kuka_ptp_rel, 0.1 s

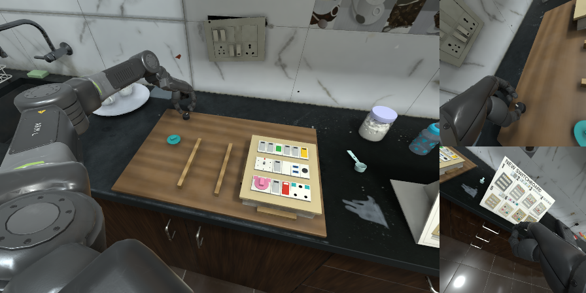R joints 94 108 -74 119 101 -69 -4, 321 -457 222, 0 0 -100, 96 27 0, 0, tips 33 78 95, 28 110 121, 5 40 64, -10 38 59, -22 38 55. L joints 71 71 -73 57 111 -55 -43, 515 576 59, -1 -1 -100, -95 32 1, 25, tips 15 -27 124, 24 -67 125, 6 -67 125, -10 -40 66, -21 -39 59. Torso joints 309. Base. Head 38 44. Camera 69 51 541, 54 44 -72, 61 -79 -2

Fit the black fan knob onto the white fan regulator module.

L: PTP_REL {A1 -0.37, A2 -0.20, A3 0.11, A4 -0.41, A5 0.27, A6 0.29, A7 -0.20}
L: GRIP(25.2)
